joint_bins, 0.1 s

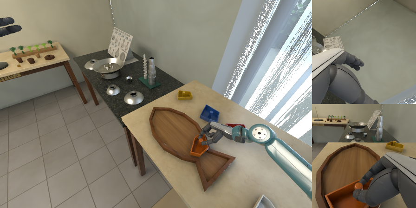R joints 37 35 -43 81 85 -49 -1, 496 -117 70, -26 57 -78, 90 44 2, 5, tips 16 32 124, 16 59 125, 7 45 63. L joints -1 43 62 131 94 -61 88, 365 400 529, 54 -83 17, -84 -53 9, 96, tips 15 12 123, 21 -106 124, 4 -106 125. Torso joints 388. Base. Camera 124 17 609, 71 15 -69, 20 -98 0

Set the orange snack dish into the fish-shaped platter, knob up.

127 127 128 127 128 128 126 0 128 128 128 128 128 128 128 128 128 128 128 128 128 128 128 128 255 128 128 128 128 128 128 128 128 128 128 128 128 128
